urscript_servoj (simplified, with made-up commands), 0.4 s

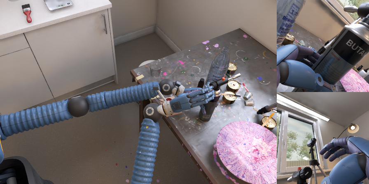R joints 107 24 -54 82 -37 -65 116, 1112 -184 265, 100 1 0, 1 -64 76, 96, tips 15 -15 142, 23 97 143, 6 96 142, -10 97 137. L joints 113 -4 -44 31 92 -31 42, 1184 -195 104, 9 -99 -14, -100 -9 0, 65, tips 15 0 145, 23 -80 142, 6 -81 142, -11 -84 137. Torso joints 18. Camera 572 -611 1033, 30 56 -78, 88 -48 -1
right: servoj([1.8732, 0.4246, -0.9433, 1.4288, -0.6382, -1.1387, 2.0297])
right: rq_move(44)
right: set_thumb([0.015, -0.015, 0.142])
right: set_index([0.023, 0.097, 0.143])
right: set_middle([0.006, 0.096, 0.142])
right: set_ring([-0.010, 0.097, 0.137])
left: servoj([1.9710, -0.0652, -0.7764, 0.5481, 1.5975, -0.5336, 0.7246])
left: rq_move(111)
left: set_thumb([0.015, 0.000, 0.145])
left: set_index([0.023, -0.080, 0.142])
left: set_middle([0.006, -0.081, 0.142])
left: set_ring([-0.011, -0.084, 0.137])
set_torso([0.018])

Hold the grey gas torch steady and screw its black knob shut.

right: servoj([1.9119, 0.3669, -0.9578, 1.2822, -0.6711, -1.0947, 2.0692])
right: rq_move(107)
right: set_thumb([0.015, 0.000, 0.143])
right: set_index([0.023, 0.080, 0.143])
right: set_middle([0.006, 0.079, 0.142])
right: set_ring([-0.010, 0.081, 0.137])
left: servoj([1.9730, -0.0646, -0.7779, 0.5498, 1.5956, -0.5340, 0.7283])
left: rq_move(145)
left: set_thumb([0.016, -0.026, 0.147])
left: set_index([0.022, -0.061, 0.138])
left: set_middle([0.006, -0.070, 0.139])
left: set_ring([-0.011, -0.077, 0.136])
